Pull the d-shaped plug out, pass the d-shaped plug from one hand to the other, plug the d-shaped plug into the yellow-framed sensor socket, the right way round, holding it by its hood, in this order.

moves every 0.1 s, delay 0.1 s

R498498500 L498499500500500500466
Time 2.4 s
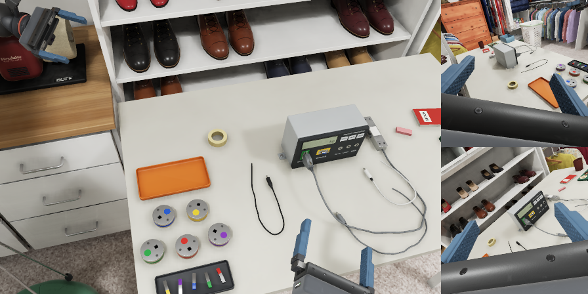C552 R557658322529507595591529470110e445690195 L410654455595507471471539413110e233663464

L499488497492500500500
L500472493480499499500
R499498499 L501461491471499499500
L502458491468499499500
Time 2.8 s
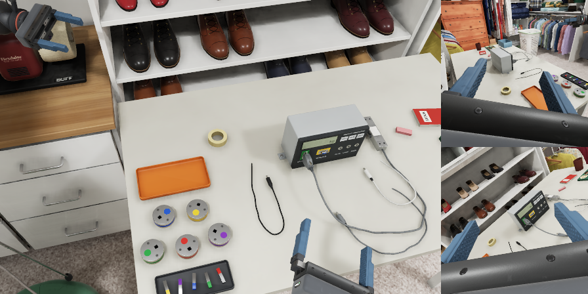C552 R557658322529507595591529470110e445690195 L411647453596501471472522407076e233663465

L503458491468499500500
L503460491469499500500
L506465492472499501500
L510472493477499503500
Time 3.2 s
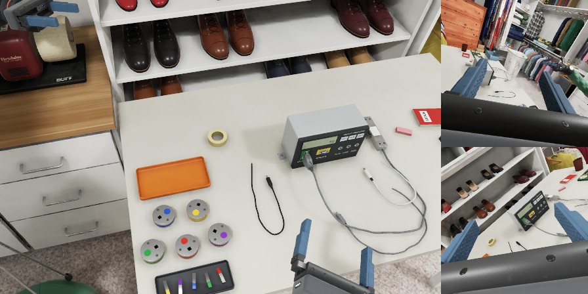C552 R557658322529507595591529470110e445690195 L413631450596488475473478406076e235658468

L512478494481500504500
L515485494486501504500
L522499494496502504500
L527509495505503505500
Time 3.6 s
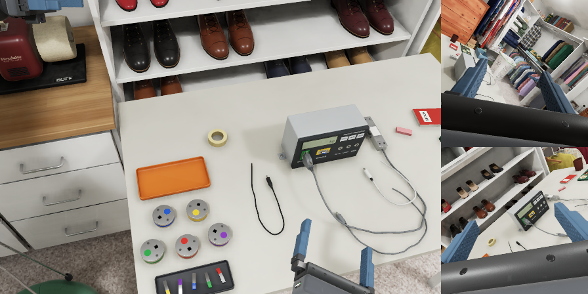C552 R557658322529507595591529470110e445690195 L419623447597487478474455415076e241645477

L529514495508503505500
L533518494511503504500
L542524490516503504500
L550527488520503503500
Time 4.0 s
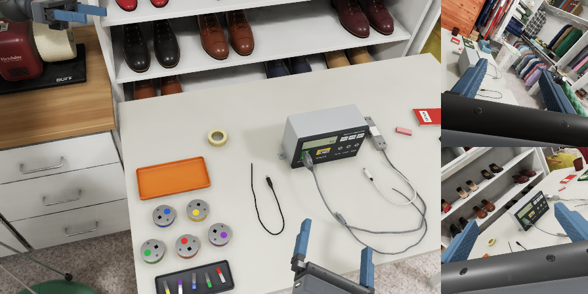C552 R557658322529507595591529470110e445690195 L433631445596496472473465410076e255634487

L556528485522503501500
L556527484521502499500
L556525482521502496500
L555524482521502494500
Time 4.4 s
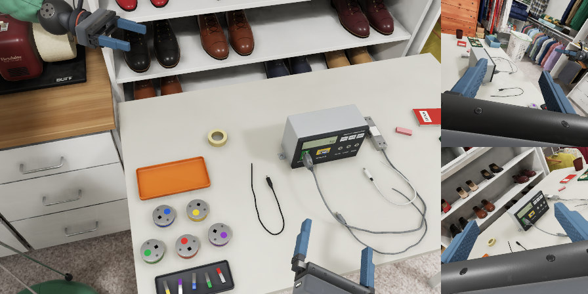C552 R557659322529507595591529470110e445690195 L457642440595506469470493405076e284621497

L554524481521501493500
L555523481521500491500
R498498500 L555524481521500490500
L553526482521500489500
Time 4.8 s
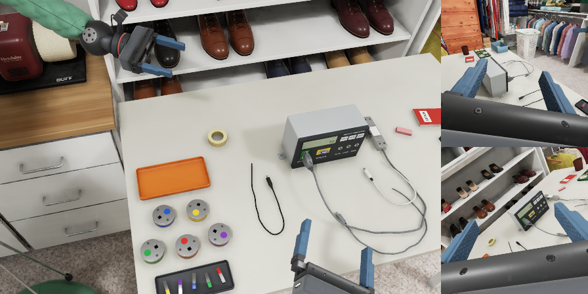C552 R557658322529507595591529470110e445689195 L481653432595505469469525408076e313620498

L553527482522500487500e562530484
L552529482523500486500e559532481
L550530482523499486500e557530478
L549532482523497487500e558529474
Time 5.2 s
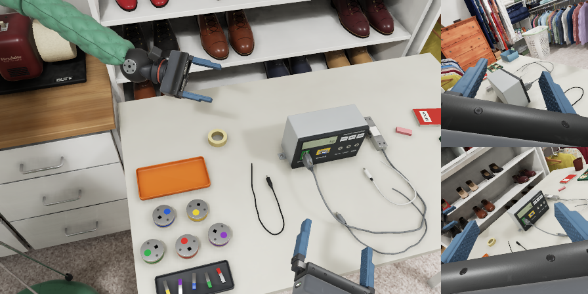C552 R557659322529507595591529470110e445689195 L507667424595497469477563425076e344632491

L549535482524496487500e557527471
L547537484524495488500e555526468
L545538485523493489500e553527465
L545541484523491492500e552530461
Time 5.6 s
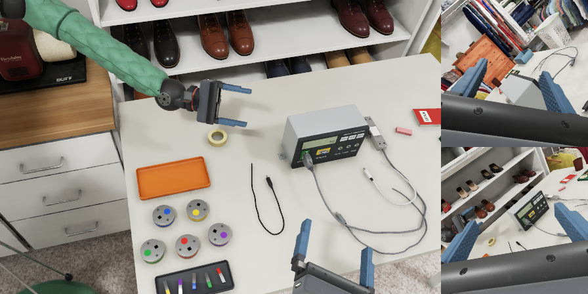C552 R557659322529507595591529470110e445689195 L526681418596492472492585448076e361640482

L543541484522489494500e548529459
L540540485520487497500e546528457
L536537487517485499500e543525456
L533535487514484502500e539522456
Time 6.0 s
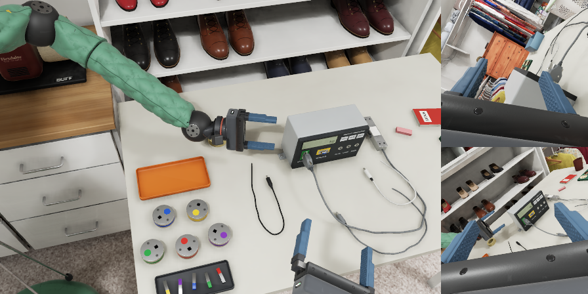C552 R557659322529507595591529470110e445689195 L545698412598492484504597476076e381650467

L530532488512484503500e537520455
L527530489511484504500e535519454
L524528490510484505500e532517454
L518521492507487505500e526514461
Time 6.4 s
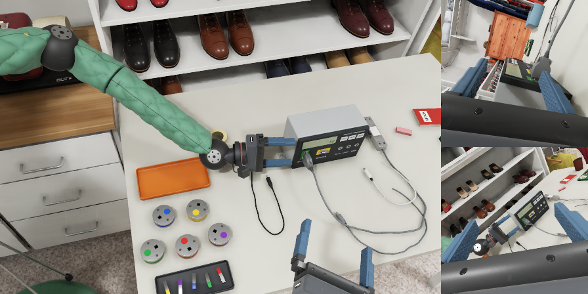C552 R557658322529507595591529470110e445689195 L559713407600498507503600497076e399658447

L508511496503492503500
hold
hold
hold
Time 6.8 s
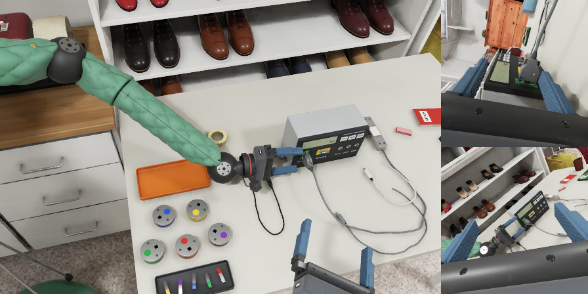C552 R557658322529507595591529470110e445689194 L561716406599500514500600500076e401660443

hold
hold
L499497499
hold
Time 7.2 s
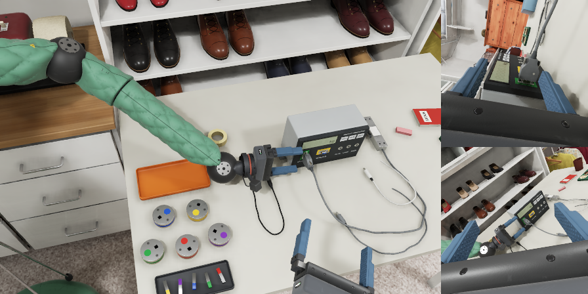C552 R557659322529507595591529470110e445689194 L561716406599500514500600500076e401660442

hold
hold
L502504505500500500480
L507511510
L510513511500500501500
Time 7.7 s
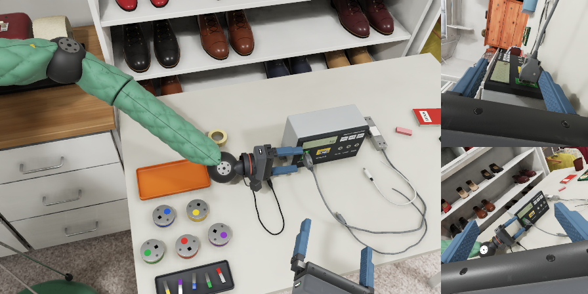C552 R557658322529507595591529470110e445689194 L562717407599500514500600500076e402660442

L510511509e511506480
L510507507
L510504504500499500500
L510502502
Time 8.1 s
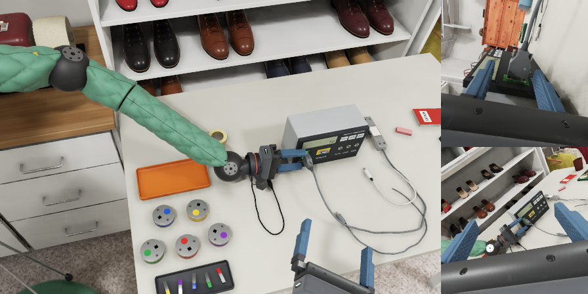C552 R557659322529507595591529470110e445689194 L567722411599501514499600500056e404663437

L509501501
L505499501
hold
L498498500
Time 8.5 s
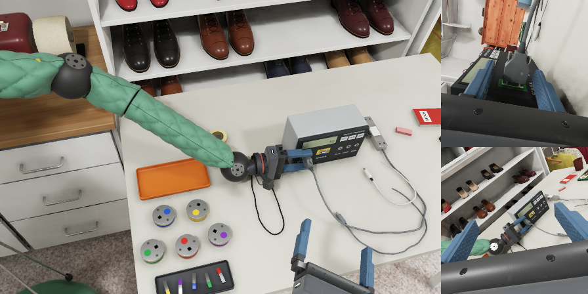C552 R557659322529507595591529470110e445689194 L571724412599501514499600500056e407664432

L498498500500500500460
L498498500500500500460
L498498499500500500460
L498498499500500500460
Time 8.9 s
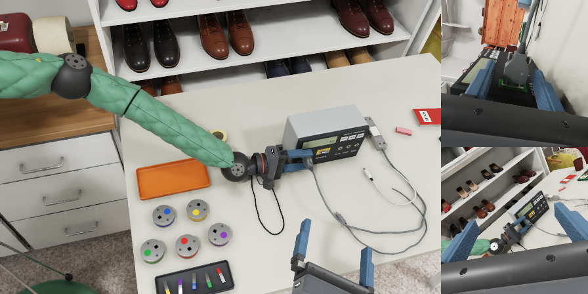C552 R557658322529507595591529470110e445689194 L571724412599501514499600500034e407664432

L499497499500500500466
hold
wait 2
L500497495
L501497490e505509485
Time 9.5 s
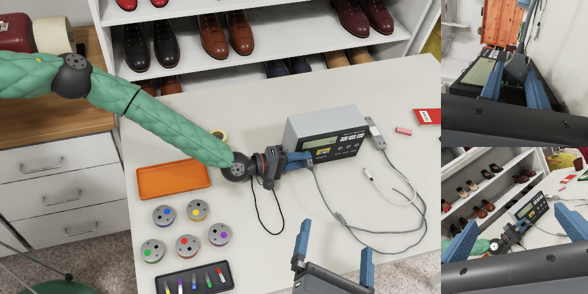C552 R557658322529507595591529470110e445689194 L571724412599502515498600500031e407664432

L502497486e504512483
L503496482e504513481
L503495479e507508481
R499499499 L502494485501499499500
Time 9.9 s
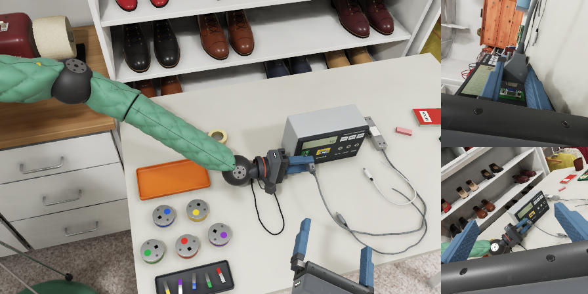C552 R557658322530507595591529470110e445689195 L572723407599502514498600500031e407667430

L500484490503499500500
R498497502 L499472494505498501500e502495501
L498466497506498502500e500495505
L498464496507498502500e502492504
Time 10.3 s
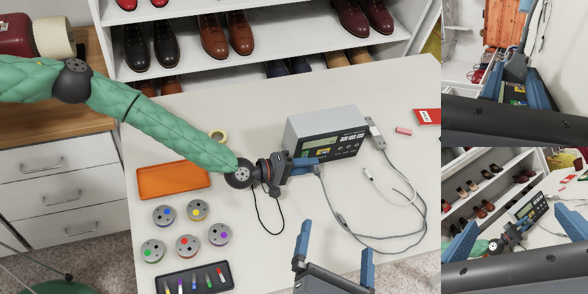C552 R557659322529507595591529470110e445689194 L573716403599502517497600505031e407666430

L499463496507498501500e502495502
L500466495506498501500e503496499
L499478497504499501500e503497498
Le504499495
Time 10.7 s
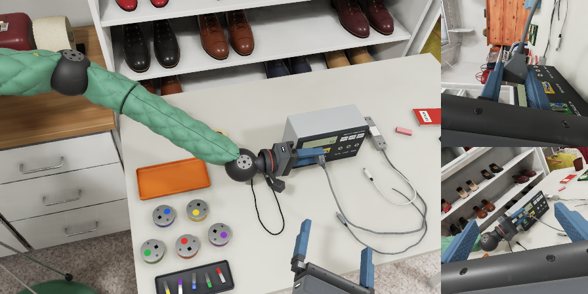C552 R557658322529507595591529470110e445689194 L573703401598503519494599514031e406663434

hold
hold
R498498500
hold
L498497499
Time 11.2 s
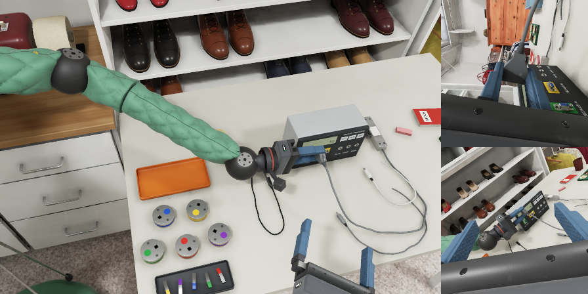C552 R557658322529507595591529470110e445689194 L573702402598503519494599515031e406662435

hold
L498497500
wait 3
R500509513493501488460 L498497499493502496500
R502519527486501476460 L498496498486505492500
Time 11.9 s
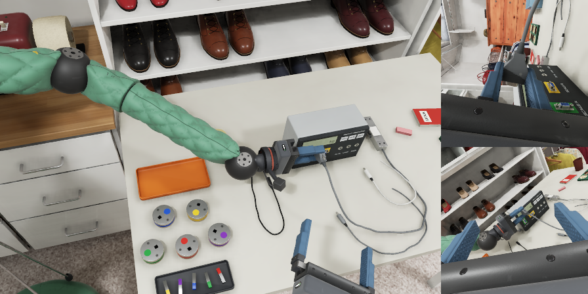C552 R557660323530508595592523468104e446689195 L573702402598502519496599511031e405664435

R503524534483501471460 L498498498482507491500e495523489
R503524533482501471460 L499496498482508491500
R503522530482500472461 L499496497482508493500
R503520528482499472500e528487504 L498497497482508495500
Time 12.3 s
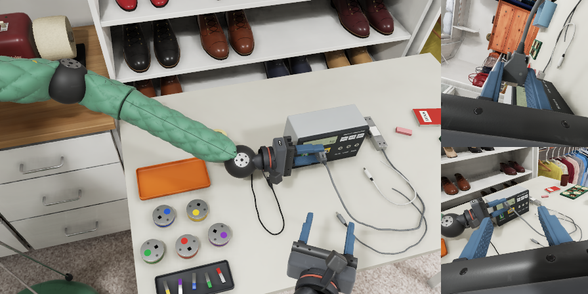C552 R559669336536516592592481467055e452687196 L573701401599495510507599488031e402670434

R503519527483499472500e528488505 L498496497481507497500
R503519528483498471500e528492509 L498497498480507499500
R503518527483497471500e527496512 L498498498481507501500e501503495
R503517527483496471500e526498514 L498498498481506503500
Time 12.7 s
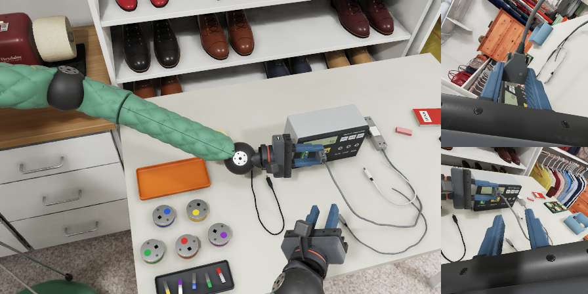C552 R561678348542522588576438479031e462683198 L573701400600493501507592461031e399675433

R503516525484496471500e525497514 L498498497482506506500
R503515525484495471500 L498499496482507508500
R503513524485494471500 L498497496483507510500
R503513523485493470500 L498498496484508511500
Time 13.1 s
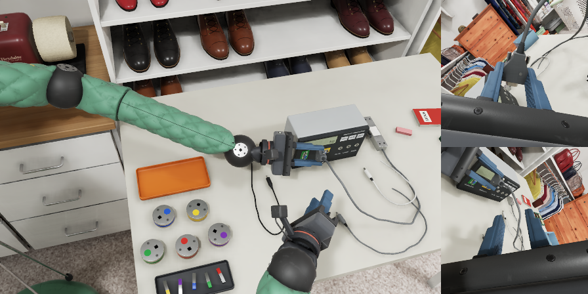C552 R563686359546523586543410501031e470683204 L573702399600501493495578438031e398675434

R503513522486493470500 L498498495488510512500
R503511522487492470500 L498500495491512513500
R503510521487492470500 L498499494497514514500
R503509520488492470500 L497500494501516514500
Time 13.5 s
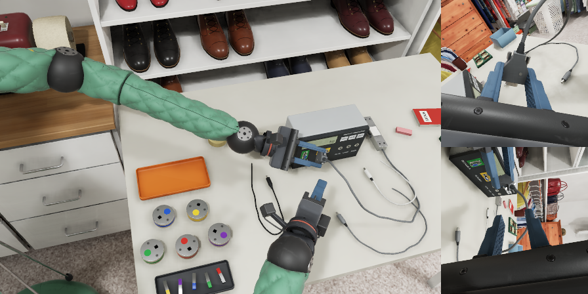C552 R565691368546519587499402522031e478682209 L573703397596516477472564428031e400666440

R503509519488492471500 L497499493505516513500
R502508518488491470500 L497500494507515511500
R503506517490492470500 L497498496506509507500
R502506516491492471500
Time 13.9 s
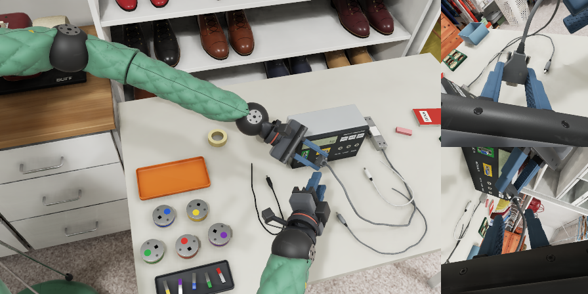C552 R567696377542513590450421534031e488679215 L573704395584535459447561442031e407649443

R502504514491492473500
R502503512492493475500
R501503511493494476500
R501502510494495479500
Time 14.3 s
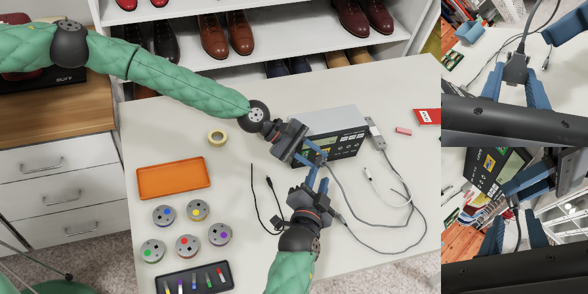C552 R568699383537508593424446535031e492677218 L573704395584536459446561442031e407647443

R501500506497497486500
hold
hold
L498497499
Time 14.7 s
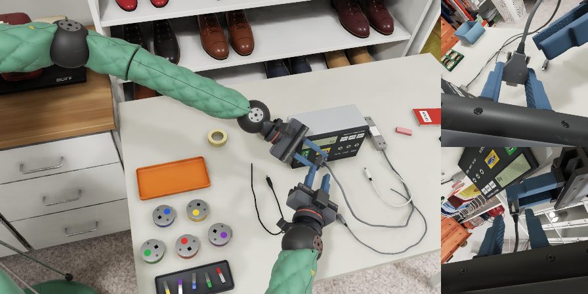C552 R569700385535506594414461534031e493678221 L573704395584536459446561442031e407648443

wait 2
R498497500
R497496499
R497496499
hold
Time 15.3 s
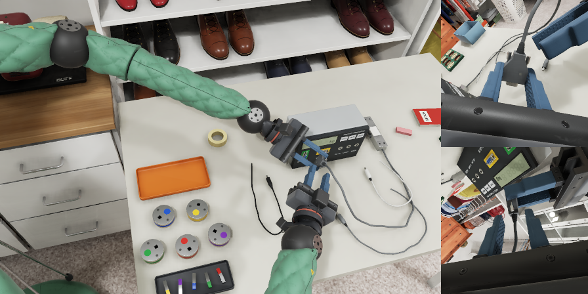C552 R569699385535506594415461534031e493678221 L573704395584536459446561442031e407648443

hold
hold
R502500507500499501500
R506501513
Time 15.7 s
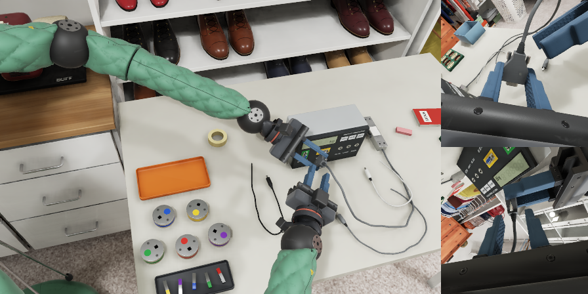C552 R569699385535506594415460534031e493678221 L573704395584536459446561442031e407648443

R507500516501499501500
R505500514
R503499512
R502499511
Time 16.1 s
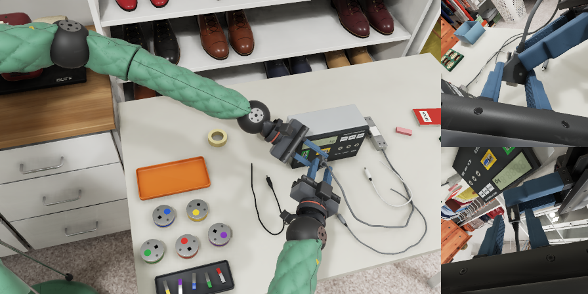C552 R572700391533505594415459532031e498678226 L573704395584536459446561442031e407648443

R501498507
hold
hold
R498498499500500500469
hold
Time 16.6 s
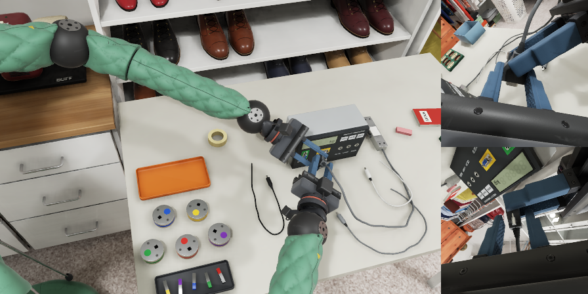C552 R573700394533506594415459532031e499679229 L573704395584536459446561442031e407647443

R498498500
hold
hold
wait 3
L498497499500500500514
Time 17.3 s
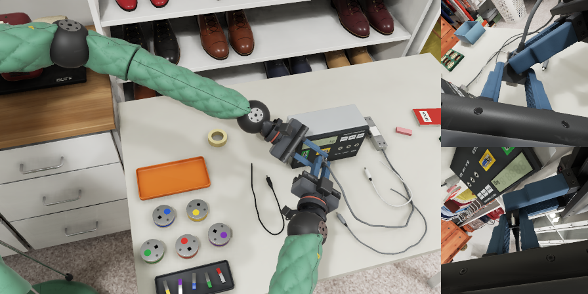C552 R572700394533506594415459532015e499679229 L573704395584536460446561442031e407648443

hold
hold
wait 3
L494495502
L485492506
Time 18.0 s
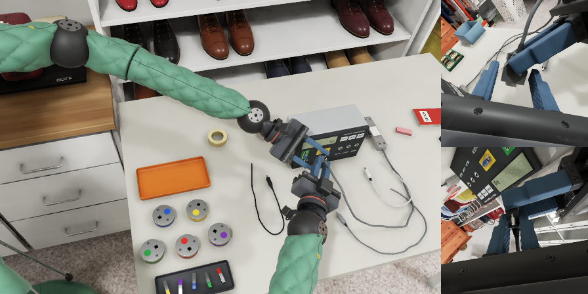C552 R572700394533506594415459532015e499679229 L573704395584536459446561442045e406647444

L478489509501501502500
L476489505501503507500
R501501501503501505500 L479490501502504511500
R508508503508503515500 L482494495504505515500e514456495
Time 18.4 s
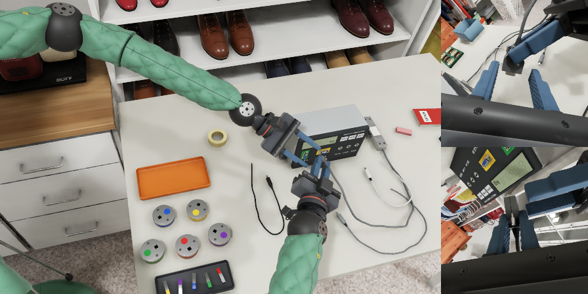C552 R572700394533506594415459533015e499679229 L566701398582539459443559443045e404638451

R512514505512504523500 L484496494505505518500e516462489
R514517506514504526500 L484496494505505520500e515469486
R514516506514505527500 L483496494505505520500e516475483
R513514506513505526500 L482495494505506519500e514485483
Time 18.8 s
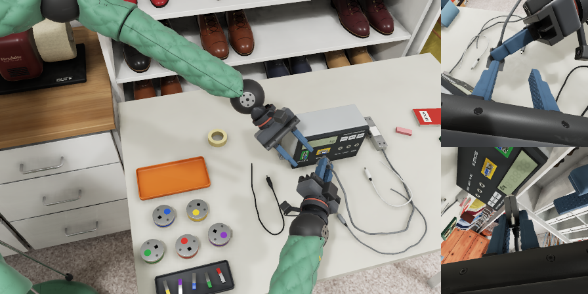C552 R577706396536502593432432528015e497686234 L559700395567560456426546451045e408618450

R512515506513505526500 L485494495504505516500e511499485
R513515506514505525500 Le508509489
R513517507514505527500 L496498499
R513518508514505526500
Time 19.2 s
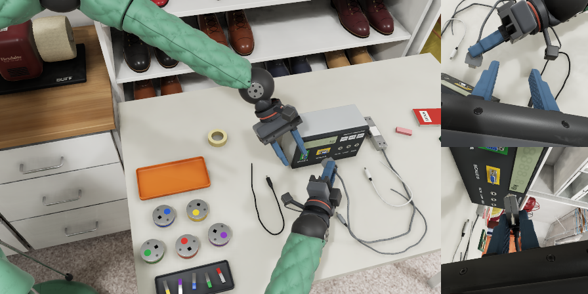C552 R584714399543499590470406514015e494696244 L554699394550574456415532457045e411611448

R510516510511504522500
R505515513508503515500
R500511515504502509500
R496508515
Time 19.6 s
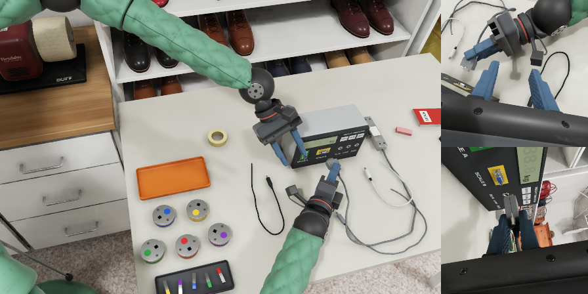C552 R588722404548500588498400501015e493702252 L554699394550574456415532457045e411611448

R495505512
hold
L499498499
hold
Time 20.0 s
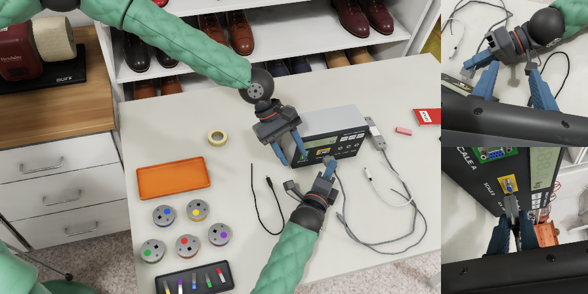C552 R587724408548500587500400500015e492704255 L554699394550574456415532457045e411611448

hold
R497498501
R497498503
R496498505501501500500
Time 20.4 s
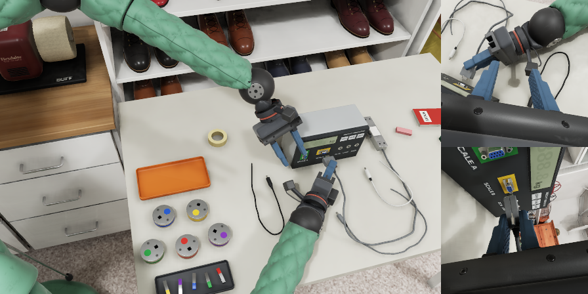C552 R587724408548500588500400501015e492704255 L554699394550574456415532457045e411611447

R496497505
R496498505
R497497504
R497498505
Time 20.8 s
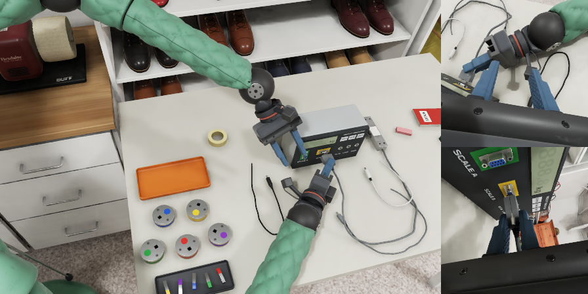C552 R586724410549500587500400500015e490706257 L554699394550574456415532457045e411611447

R497498505
R497498506
R497498507
R497498508
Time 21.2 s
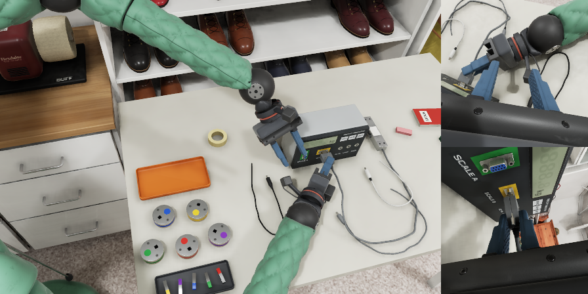C552 R586724411549499587500400500015e489707258 L554699393550574456415532457045e411611447

R496498509
R496498510
R496498512
R496498512
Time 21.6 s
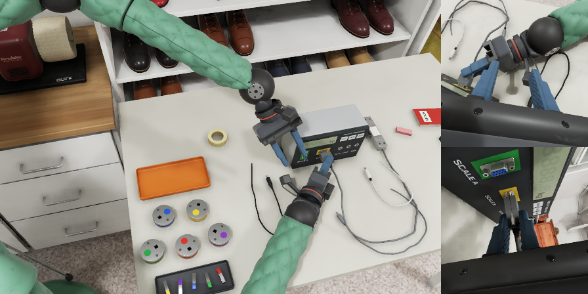C552 R586724412550499587500400499015e489709260 L554699394550574456415532457045e411612448

hold
hold
hold
R496498509
